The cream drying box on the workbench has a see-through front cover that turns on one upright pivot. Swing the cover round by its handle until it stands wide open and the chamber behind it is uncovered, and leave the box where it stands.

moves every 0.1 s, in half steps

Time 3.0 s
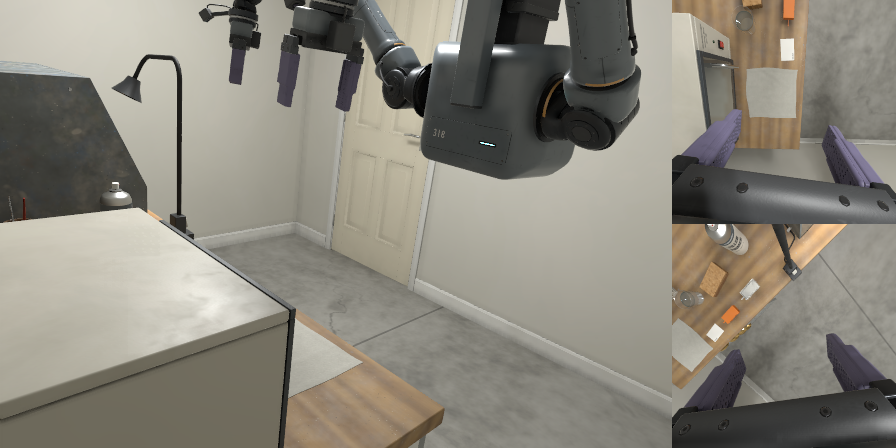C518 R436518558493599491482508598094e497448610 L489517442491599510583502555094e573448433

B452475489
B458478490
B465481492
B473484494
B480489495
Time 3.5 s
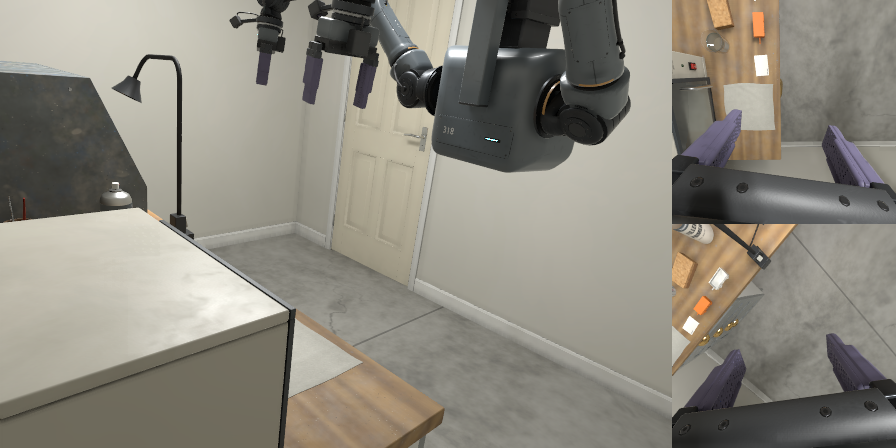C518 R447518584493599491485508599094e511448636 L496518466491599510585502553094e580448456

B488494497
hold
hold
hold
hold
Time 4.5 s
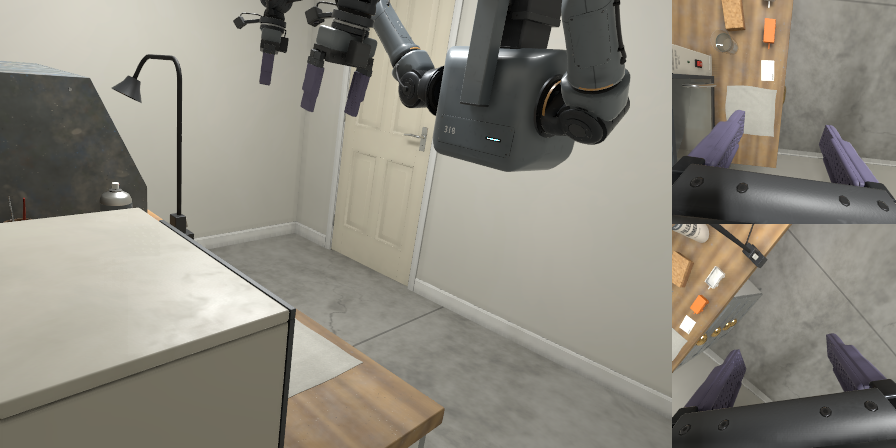C518 R448518586493599491486508599094e513447639 L493522466483598509576507564080e582452454

L474532479503470516500
L471534478503470516493
L472534480505470515500
L472532480505468515494
L473532477503468516500
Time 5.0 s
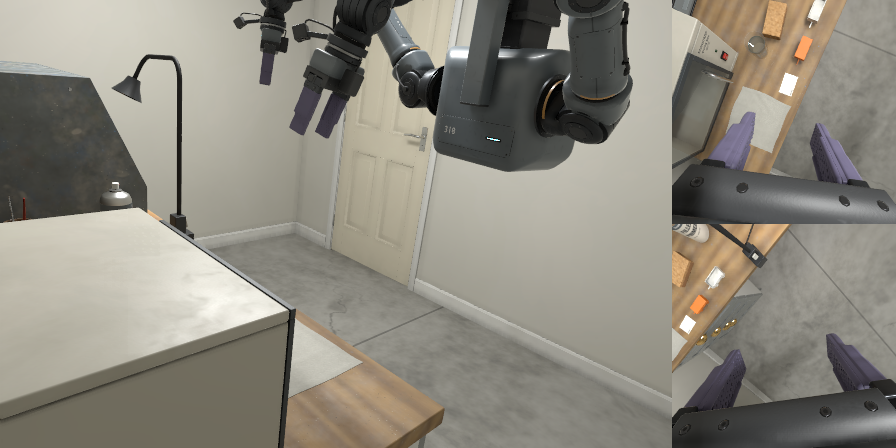C518 R448518586493599491486508599094e513447639 L486531460467594506552513584065e583460443

L473532477503470516494
L473532477503470516500
L473532477503468516493
L474534479503468516500
L474534479503470514494
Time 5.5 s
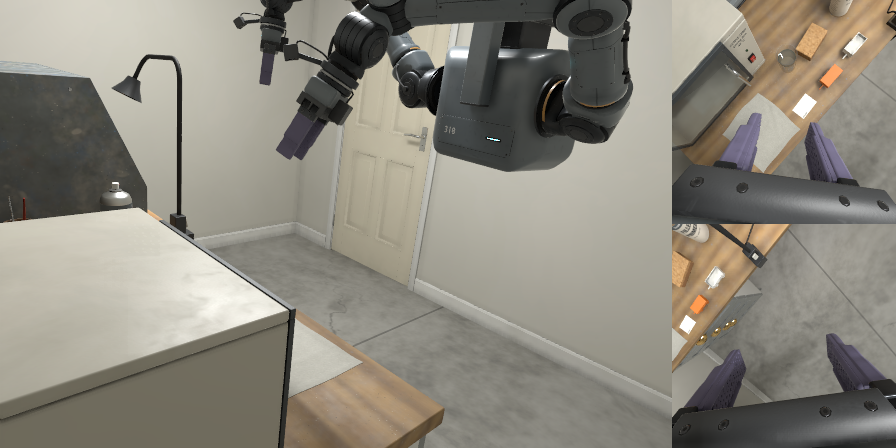C518 R448518586493599491486508599094e513447639 L478541454453588496522516596046e583468438

L473532477503470516500
L473532475503470516493
L475532477503470516500
L475532477503470516500
L475532477503468516500
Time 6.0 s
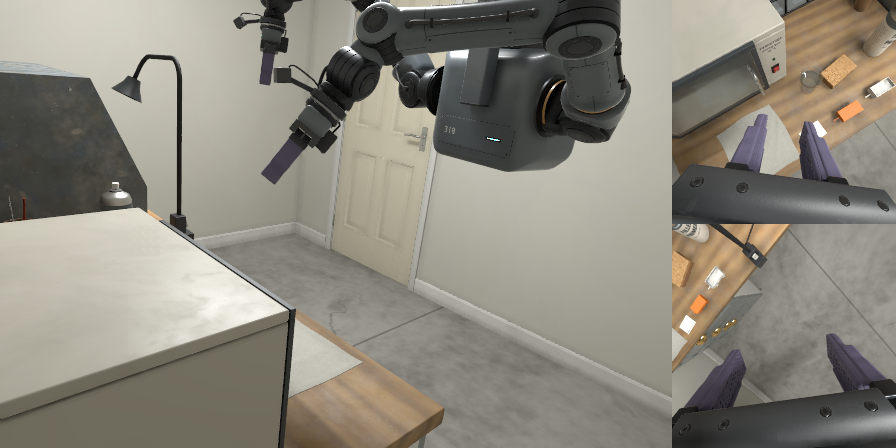C518 R448518586493599491486508599094e513447639 L471550447444581484491514599039e579476435

L475532477503468516500
L475532477503470514500e477522508
L475532477503470514500e476522510
L477532476503468516500e475528508
L479532475503470516500e475528508
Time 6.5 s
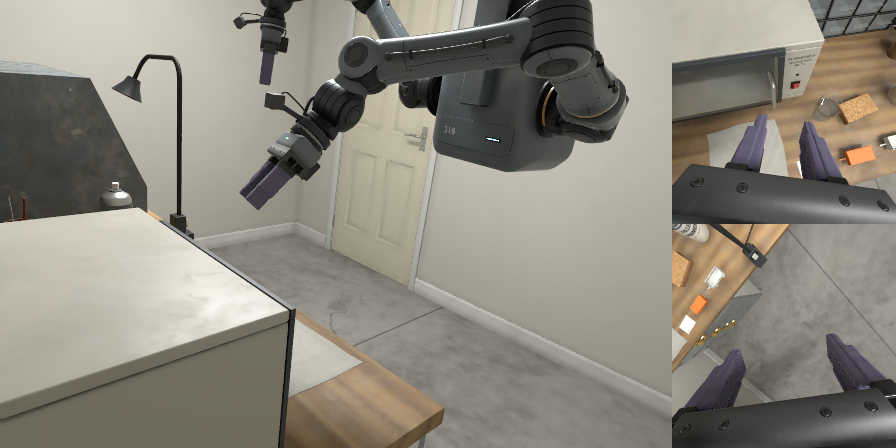C518 R448518586493599491486508599094e513448639 L464559440440573468460507591039e573484437

L480530477503472514500
L481526481502476512500
L485520486501480510500
L490514489503484508500
L494508494501492504500
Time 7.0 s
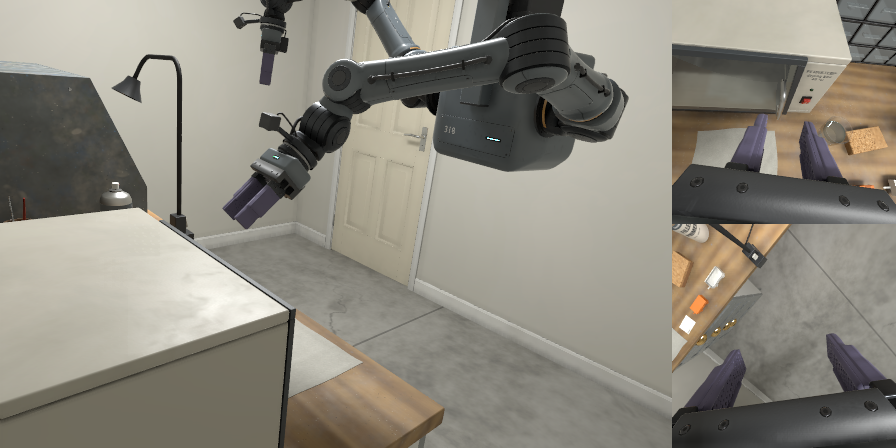C518 R448518586493599491486508599094e513447639 L460565436440568458443500582039e567490440

hold
hold
hold
L491520492
L480542486500500500495
L471560482
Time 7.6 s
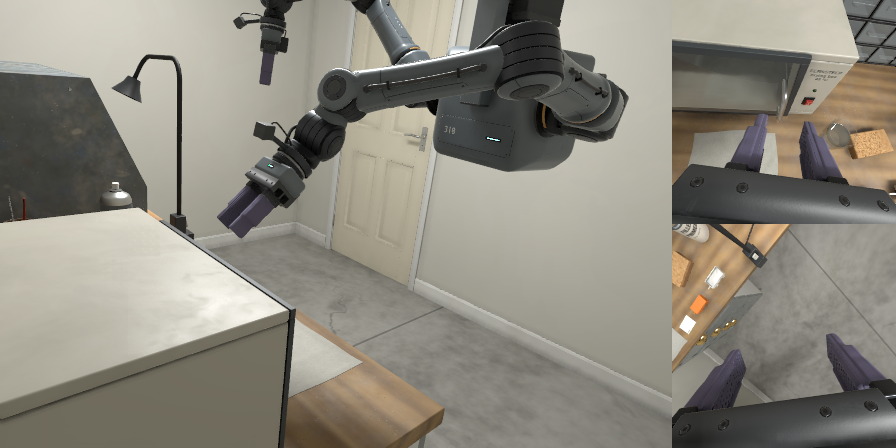C518 R448518586493599491486508599094e513447639 L457569434440568458443500582039e565494441

L464568476500500500490
L461574471
L458574470
L461564473
L468550479
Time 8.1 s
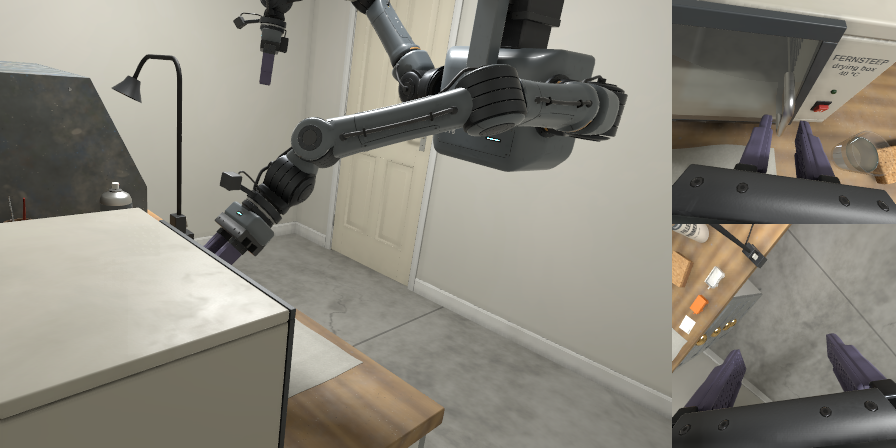C518 R448518586493599491486508599094e513447639 L447589427441569458443500582029e557510449

L475534483
L483522487
L489510493
hold
hold
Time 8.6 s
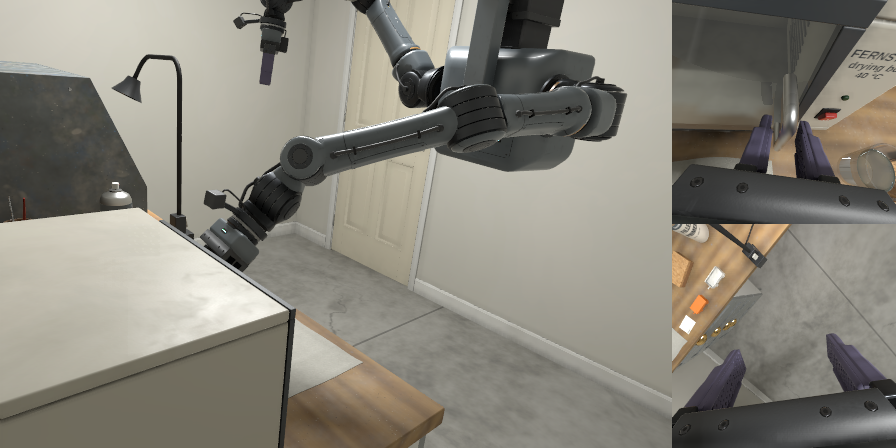C518 R448518586493599491486508599094e513447639 L442594424440568458443500582029e553517454

L502498499500502500471
hold
hold
hold
hold
